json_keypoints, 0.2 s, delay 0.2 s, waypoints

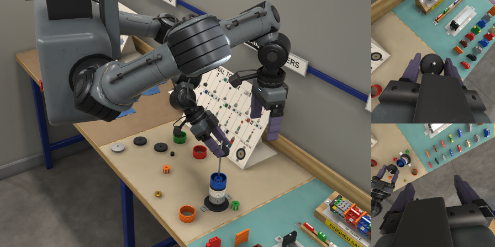R 446 -295 488, 0 0 -100, 0 -100 0, 94. L 433 -61 247, 55 -39 -74, -59 -81 -1, 55. Base. Camera -47 -1212 1160, 24 80 -55, 96 -27 3
{"right": {"points": [445.8, -295.2, 608.2, 446.0, -238.2, 488.2, 445.9, -352.2, 488.2]}, "left": {"points": [367.1, -13.7, 335.4, 411.3, -91.2, 246.8, 455.2, -30.5, 247.3]}, "base": [0.0, 0.0, 0.000]}

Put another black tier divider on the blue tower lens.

{"right": {"points": [446.1, -295.2, 608.3, 446.2, -238.3, 488.3, 446.1, -352.3, 488.4]}, "left": {"points": [366.8, -12.4, 253.9, 411.8, -88.1, 165.2, 452.9, -31.8, 165.4]}, "base": [0.4, -0.2, -0.001]}
